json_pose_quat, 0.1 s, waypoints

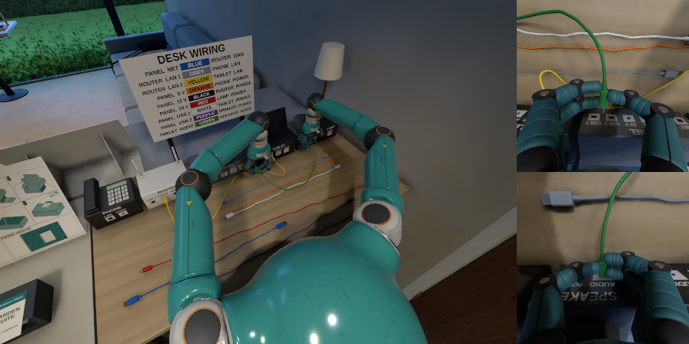R 614 -445 38, 2 0 -100, -3 100 0, 4, tips 0 -12 130, 12 8 132, -12 10 132. L 531 -134 91, 0 -1 -100, 0 100 -1, 5, tips 0 13 129, 12 -9 131, -12 -9 130. Base. Camera -28 170 754, 61 -33 -72, -49 -87 -1
{"right": {"position": [0.614, -0.445, 0.038], "rotation": [0.008, -0.016, 1.000, -0.002], "gripper": 0.004, "thumb": [0.000, -0.012, 0.130], "index": [0.012, 0.008, 0.132], "middle": [-0.012, 0.010, 0.132]}, "left": {"position": [0.531, -0.134, 0.091], "rotation": [0.002, -0.002, -1.000, 0.003], "gripper": 0.005, "thumb": [0.000, 0.013, 0.129], "index": [0.012, -0.009, 0.131], "middle": [-0.012, -0.009, 0.130]}, "base": [0.000, 0.000, 0.000]}

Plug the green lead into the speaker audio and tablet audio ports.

{"right": {"position": [0.579, -0.439, 0.082], "rotation": [0.011, -0.016, 1.000, 0.002], "gripper": 0.000, "thumb": [0.000, 0.007, 0.118], "index": [0.012, -0.008, 0.121], "middle": [-0.012, -0.008, 0.121]}, "left": {"position": [0.530, -0.134, 0.091], "rotation": [0.000, -0.002, -1.000, 0.008], "gripper": 0.000, "thumb": [0.000, -0.003, 0.118], "index": [0.012, 0.007, 0.120], "middle": [-0.012, 0.004, 0.122]}}
